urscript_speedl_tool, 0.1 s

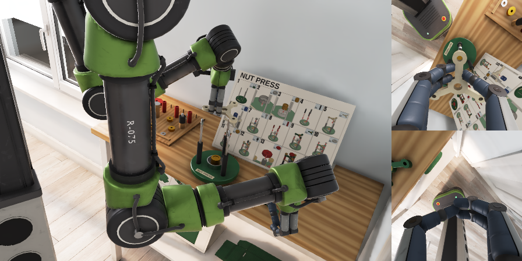R 240 651 585, 0 100 1, 26 0 -97, 0, tips 0 -5 128, 12 3 131, -12 5 130. L 97 527 940, -2 100 -4, 17 4 99, 11, tips 0 17 144, 12 -9 146, -12 -14 145. Base. Camera 770, 4 55 84, 100 -7 0

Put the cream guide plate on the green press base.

speedl(in_tool([0.000, 0.000, 0.000, 0.00, 0.00, 0.00]), a=5) # right
rq_move(255) # right
set_thumb([0.000, 0.014, 0.000]) # right
set_index([0.000, 0.000, 0.000]) # right
set_middle([0.000, 0.000, 0.000]) # right
speedl(in_tool([-0.001, 0.003, 0.034, 0.00, 0.00, 0.00]), a=5) # left
rq_move(255) # left
set_thumb([0.000, 0.000, 0.000]) # left
set_index([0.000, 0.000, 0.000]) # left
set_middle([0.000, 0.000, 0.000]) # left
set_base([0.000, 0.000, 0.00])
